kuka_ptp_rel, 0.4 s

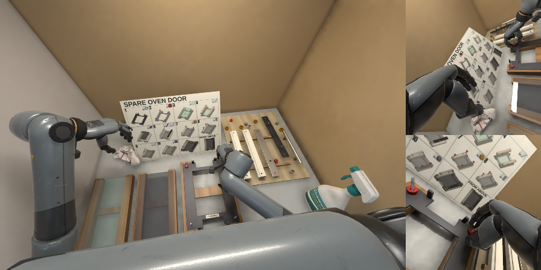R joints -12 30 -41 120 -14 -65 51, 417 -140 23, 0 0 -100, 100 0 0, 26, tips 16 25 124, 25 68 125, 6 68 125, -13 40 66. L joints -1 21 5 135 47 -98 -22, 449 241 207, 0 -1 -100, -70 71 -1, 45, tips 17 -16 124, 26 -78 124, 6 -78 124, -15 -78 121. Torso joints 761. Base. Camera 121 -10 675, 57 -8 -82, -14 -99 0

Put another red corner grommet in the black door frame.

R: PTP_REL {A1 0.63, A2 0.50, A3 1.23, A4 5.65, A5 2.22, A6 -5.49, A7 -2.14}
R: GRIP(26.5)
